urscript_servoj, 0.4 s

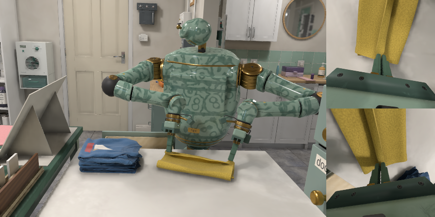R joints 92 22 -106 128 87 -105 53, 380 -58 850, 32 0 -95, 95 2 32, 4. L joints 70 67 -83 141 76 -82 9, 375 206 856, 29 -21 -93, -96 1 -29, 3. Torso joints 278. Base. Camera 1472 258 1346, -92 -29 -26, -31 95 3
servoj([1.5998, 0.3883, -1.8463, 2.2419, 1.5260, -1.8341, 0.9247]) # right
rq_move(245) # right
servoj([1.2155, 1.1708, -1.4573, 2.4632, 1.3264, -1.4351, 0.1488]) # left
rq_move(248) # left
set_torso([0.278])
set_base([0.000, 0.000, 0.0000])

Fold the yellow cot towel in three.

servoj([1.5610, 0.3846, -1.8725, 2.2408, 1.4594, -1.8308, 0.9430]) # right
rq_move(240) # right
servoj([1.1621, 1.1769, -1.4724, 2.4621, 1.2307, -1.3895, 0.1456]) # left
rq_move(255) # left
set_base([0.000, 0.000, -0.0001])
